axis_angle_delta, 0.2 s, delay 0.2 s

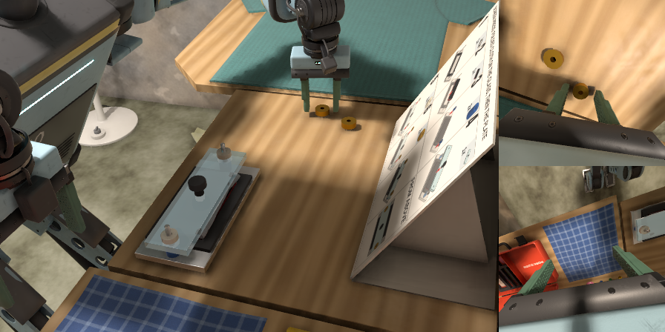R 359 -261 192, 0 0 -100, 0 100 0, 110. L 456 395 24, 0 0 -100, -96 -29 0, 48. Camera 799 -549 635, -39 70 -60, 90 42 -9

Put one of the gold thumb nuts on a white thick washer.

left position: 0.0 0.0 -0.6; rotation: 0.00 0.00 1.00 3.0
